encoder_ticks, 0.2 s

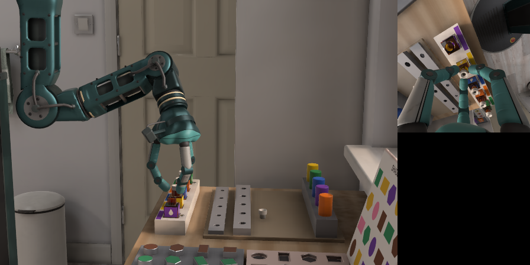R joints -5 -11 124 -35 -93 -125, 341 -40 78, 0 0 -100, -52 85 0, 23, tips 0 -19 153, 17 10 153, -17 10 153. Torso joints 704. Base. Camera 471 -1232 422, -7 98 -19, 100 7 0
1988,1927,3461,1647,994,629,23,0,-19,153,17,10,153,-17,10,153,704,0,0,2048

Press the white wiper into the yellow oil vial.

1988,1928,3465,1647,990,626,23,0,-19,153,18,10,153,-18,10,153,704,0,0,2048
